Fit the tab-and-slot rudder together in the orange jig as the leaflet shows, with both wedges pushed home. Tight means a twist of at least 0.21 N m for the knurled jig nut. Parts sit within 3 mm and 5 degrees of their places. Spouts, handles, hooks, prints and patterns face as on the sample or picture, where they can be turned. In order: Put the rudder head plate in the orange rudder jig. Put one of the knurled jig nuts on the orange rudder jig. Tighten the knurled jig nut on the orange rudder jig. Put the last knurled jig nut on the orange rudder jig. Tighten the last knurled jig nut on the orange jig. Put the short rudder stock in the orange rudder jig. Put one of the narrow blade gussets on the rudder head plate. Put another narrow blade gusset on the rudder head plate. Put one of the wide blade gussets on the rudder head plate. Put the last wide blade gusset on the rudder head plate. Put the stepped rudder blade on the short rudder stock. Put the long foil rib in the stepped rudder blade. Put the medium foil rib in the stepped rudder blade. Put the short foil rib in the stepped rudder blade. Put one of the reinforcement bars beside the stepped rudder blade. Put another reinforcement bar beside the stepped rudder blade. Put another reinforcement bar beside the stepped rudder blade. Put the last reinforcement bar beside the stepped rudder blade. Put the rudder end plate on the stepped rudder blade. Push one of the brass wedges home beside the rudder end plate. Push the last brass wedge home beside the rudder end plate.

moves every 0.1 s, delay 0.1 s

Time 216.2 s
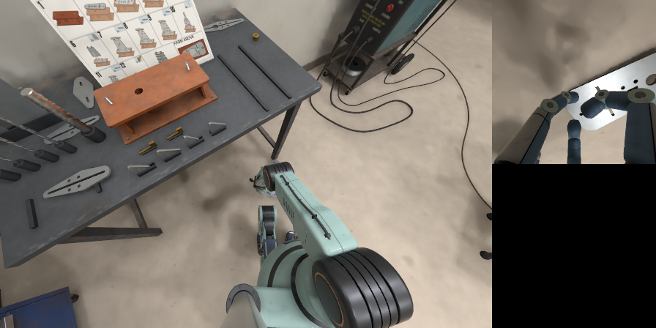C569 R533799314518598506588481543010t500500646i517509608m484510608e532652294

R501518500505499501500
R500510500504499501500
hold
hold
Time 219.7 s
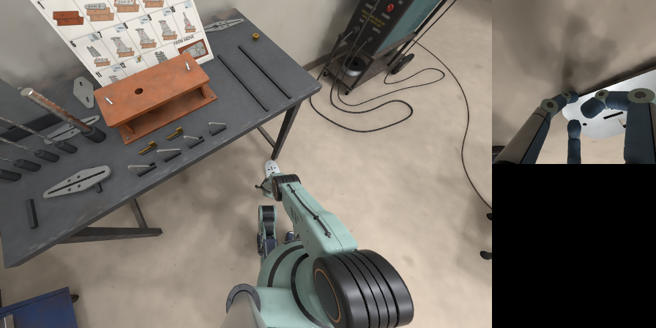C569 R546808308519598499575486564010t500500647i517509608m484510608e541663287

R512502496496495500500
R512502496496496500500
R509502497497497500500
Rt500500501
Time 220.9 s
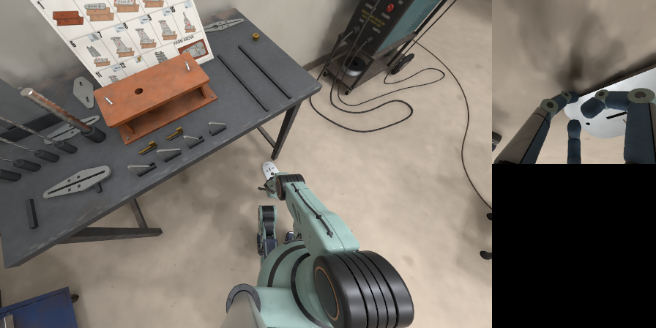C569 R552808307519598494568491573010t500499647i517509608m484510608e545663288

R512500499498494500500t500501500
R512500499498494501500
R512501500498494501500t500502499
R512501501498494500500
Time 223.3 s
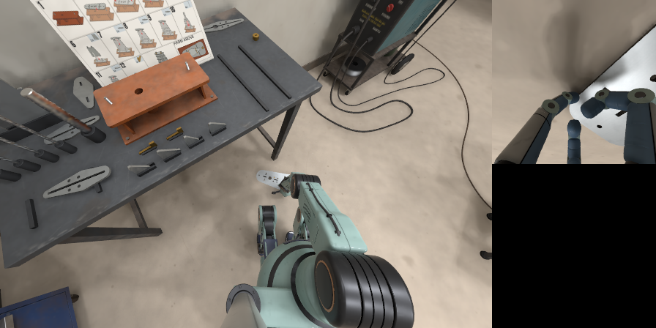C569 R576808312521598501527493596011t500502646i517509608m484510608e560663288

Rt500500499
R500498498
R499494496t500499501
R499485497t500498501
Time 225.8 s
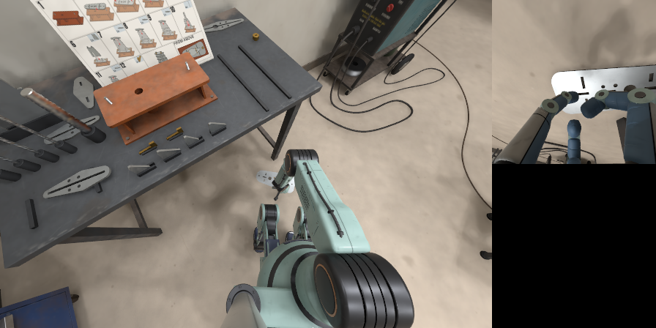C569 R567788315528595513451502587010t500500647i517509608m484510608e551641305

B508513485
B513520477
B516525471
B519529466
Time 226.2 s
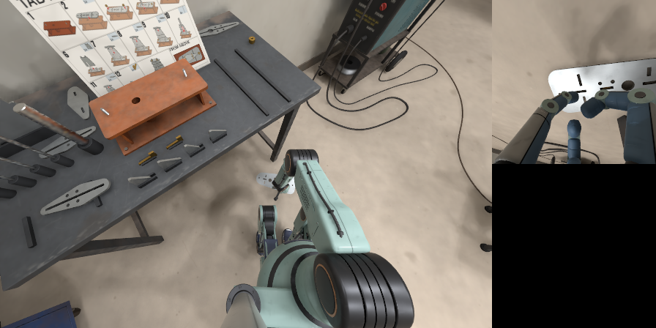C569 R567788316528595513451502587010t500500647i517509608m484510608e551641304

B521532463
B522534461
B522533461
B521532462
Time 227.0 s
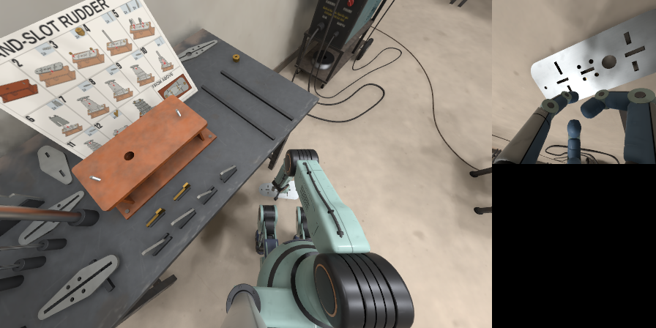C569 R567788315528595513451502587010t500500647i517509608m484510608e552641304

B505507491
hold
hold
hold
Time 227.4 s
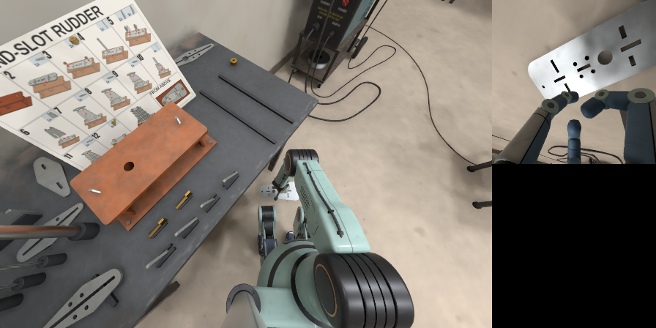C569 R567788315528595513451502587010t500500647i517509608m484510608e551641305

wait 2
Rt500497501i500500503m499500503
Rt500479506i507504519m493504519
Rt500449507i526515536m473515536
Rt500430501i546527535m453527535
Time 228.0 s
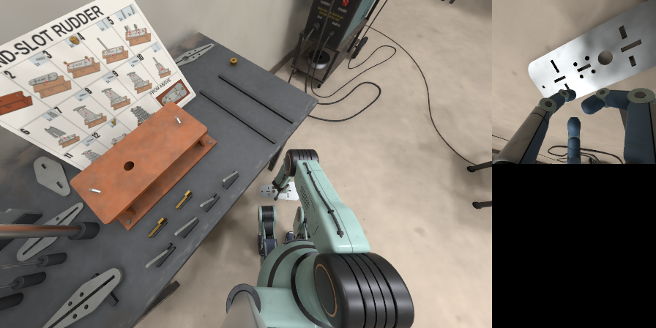C569 R567788315528595513451502587021t500489651i519511619m481511619e551641305

Rt500438494i544526521m456526521
hold
Ri515509498m486508498
hold
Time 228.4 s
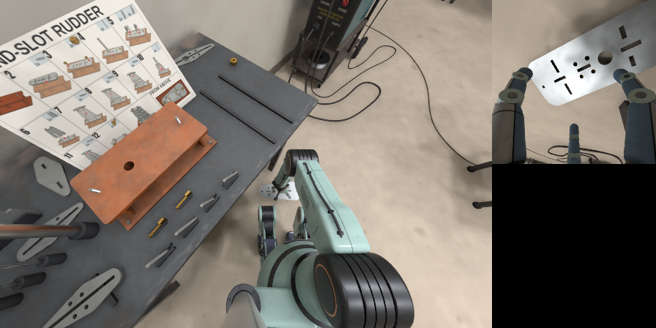C569 R567788315528595513451502587139t500420648i566538648m434538648e551641305

Rt500499499i504502499m496502499
R500502499t500511500i491495500m508495500
R500506498t500513500i490494500m510494500
R501510497501500500500t500512500i490494500
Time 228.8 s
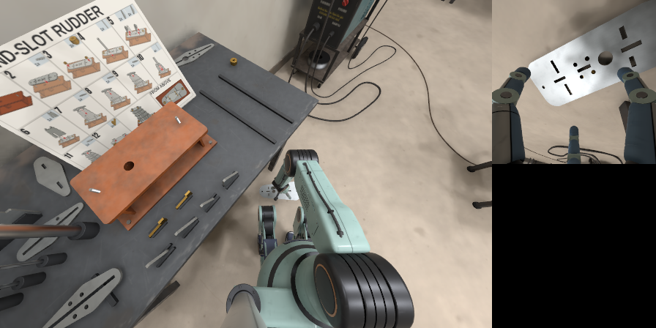C569 R567788315528595513451502587136t500424647i566538647m434538647e551641304

R501512495501499500500t500504500i501500500m499501500
R500512495501499500500i496498501m503498501
R500512495t500498499i497498499m503498499
R501512497501500500500t500500499i498499499m502499499
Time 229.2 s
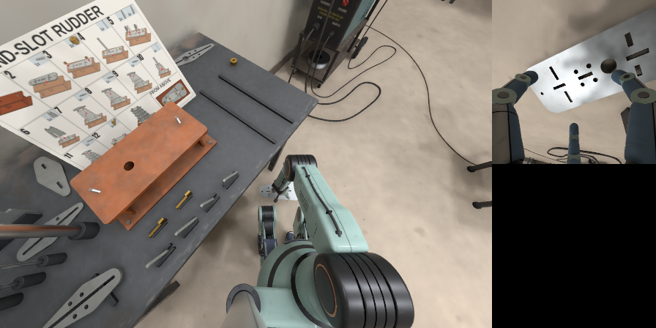C569 R567793313528595515450501587123t500431647i560535648m439535648e551646302

R501513497t500503499i499499499m502499499
R500512499501499500500t500504500i497498500m502499500
R499512499t500502500i499499500m501499500
R500509500t500502501i495497501m504497501
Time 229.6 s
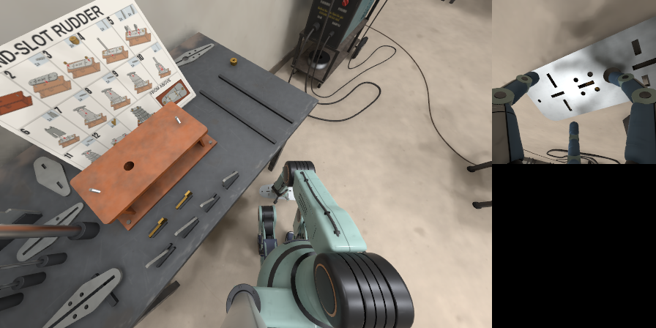C569 R567799312528595516450500586116t500434647i557533647m443533647e551652298

R500504500t500500501i501501500m500500499
Rt500500499i501501500m500501500
Rt500499500m499501500
hold
Rt500501500
R500501501500501499500
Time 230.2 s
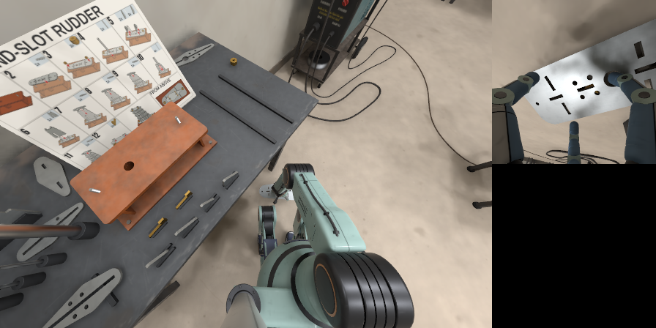C569 R567800312528595516450500586116t500434647i557533647m443533647e551654296

R500503501500501498500t500503500i498499500m502498500
R501505501t500506501i493496501m507496501
R502506502499500499500t500501500i498499500m502499500
R502506503499500499500t500505500i494497500m506497500
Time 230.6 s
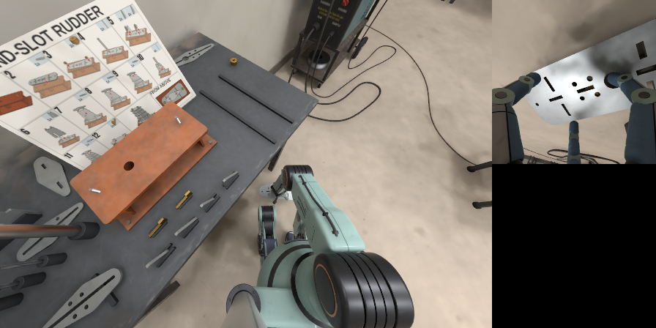C569 R567802313529594516450501587111t500437647i555532647m445532647e551656294

R501506502500500498500t500501499i499499499m501499499
R499504501500500497500t500502499
R497502500500501497500t500501500i497498500m504498500
R496501500500501497500t500505500i493496500m509496500
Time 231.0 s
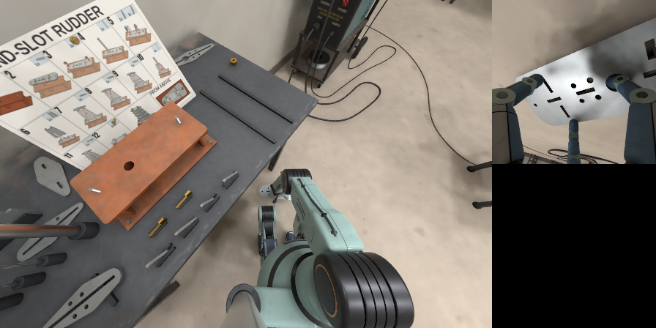C569 R568804314532593515450503587102t500440646i550528647m448529646e550659292

R496501500499500496500t500506501i492497501m511496501
R496502500498498495500t500506500i491496500m511496500
R496502501498497494500t500502501i495499500m507499501
R496501501498497494500t500502500i495498499m507499500
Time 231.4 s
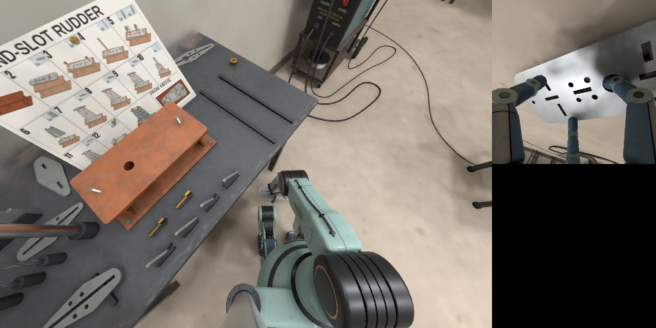C569 R566803314536592515450506586090t500446647i545525647m453524647e547660291

R497501500498498493500t500499500i498500499m503502500
R497501500498498493500t500501500i497499499m504500500
R498501500498498494500t500501500i497500499
R499502499
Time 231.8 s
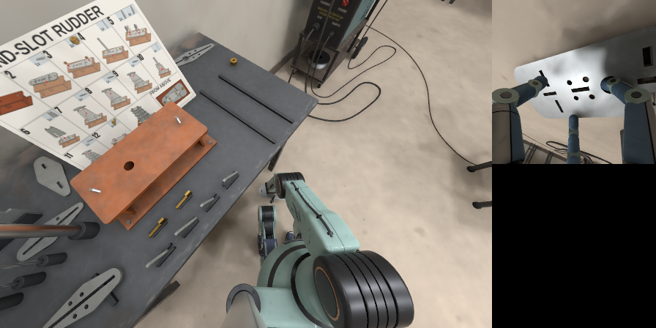C569 R565803315541590514447511584084t500446647i542523647m458523647e544661289

hold
hold
hold
hold
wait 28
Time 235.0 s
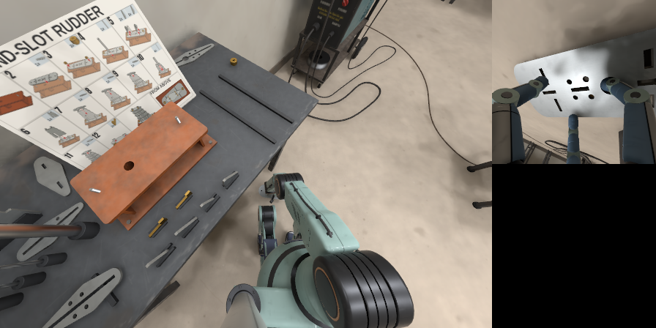C569 R564803315542590514447512584082t500448647i541523648m459522647e543662288

hold
hold
hold
hold
hold
hold
hold
hold
hold
Ri498499499
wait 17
R500501499497502497500t500502500i496498499m504499500
R499500499494504498500
R499499500493503500500t500508499i488494497m511495499
R499498501492501501500t500506499i490494497m510497499
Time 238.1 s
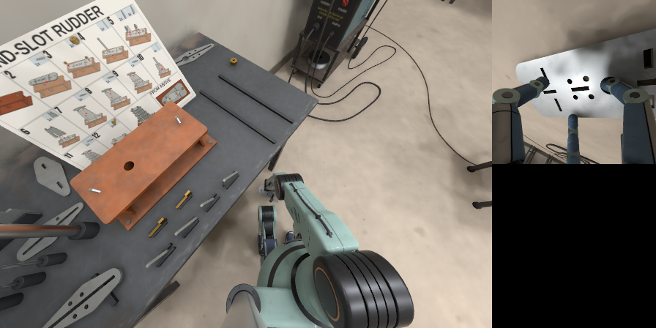C569 R564803315543590508449517585081t500449647i541524648m459521646e543662288

R500498502492500502500t500506500i487492497m512496499
R500497502492500503500t500501500i490494497m505500500
R501497503492500504500t500501500i487492497m506500500
R501496504492500505500t500499500i490493497m502502501
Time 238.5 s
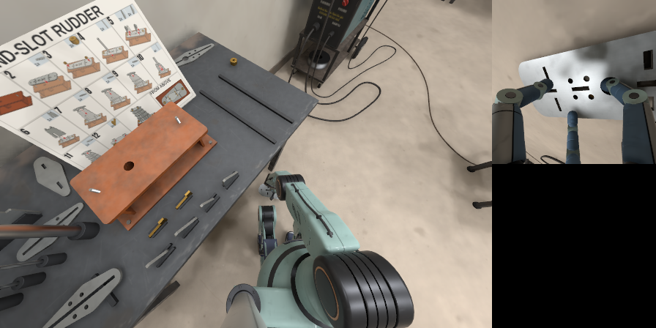C569 R564802315539592498449524582071t500455647i541525649m466517645e545663287

R502495504492500506500t500501500i488491496m504501500
R501495504493500506500t500499500i490493497m500502500
R500494503t500501500i487491496m502500500
R499494502498500501500t500499500i490492497m499501500
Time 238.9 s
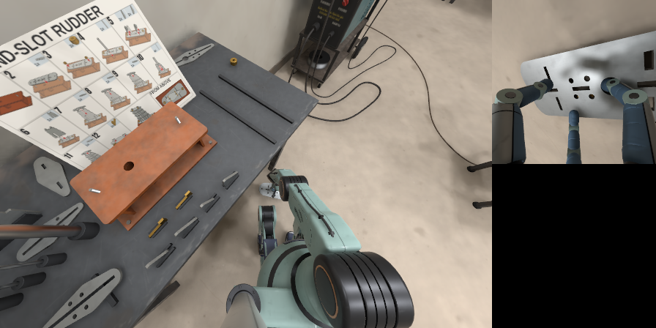C569 R565802316532594488447528580070t500455646i541526649m469518646e548664286

R499494502t500501500i487490496m501499500
R499494501t500502499i485489495m503498499
Rt500503500i484488495
Rm503498499
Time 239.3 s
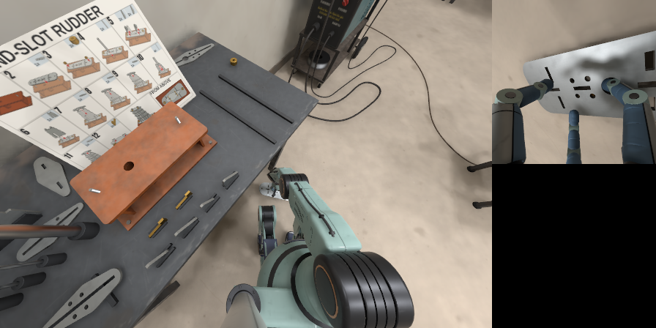C569 R565800316533594487447529580069t500457646i542527649m470517645e548662288

hold
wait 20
Ri484488495
hold
hold
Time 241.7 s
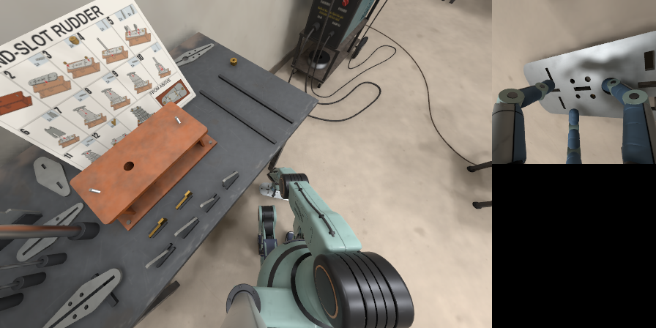C569 R565800316533594487447529580067t500458646i542527649m472516645e548662288

hold
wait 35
R498496501500500501500t500505499i478484493m506497499
R497495501t500509498i473481491m510494497
R496494501t500512497i469478488m514492495
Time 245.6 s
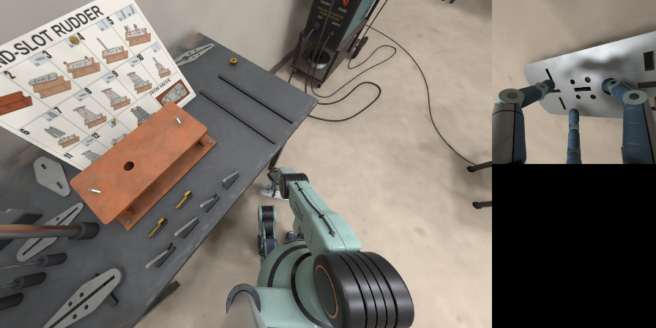C569 R565800316532594488447529580065t500459646i541527649m473515645e548662288

R496493500500500501500t500512497i466477485m514492494
R497492500i467477484
R497492500499500501500t500504499m504498499
R496492500499500501500t500501500m500500501
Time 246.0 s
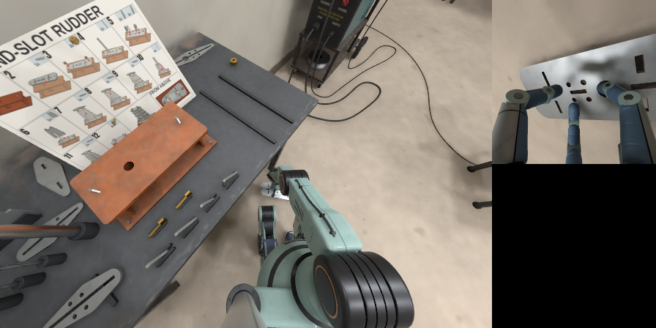C569 R563799316531594488446528580038t500473643i533524650m488507639e548659291

R496492499t500499500
R496491500i477482485
R497492500500500500500
R498493501
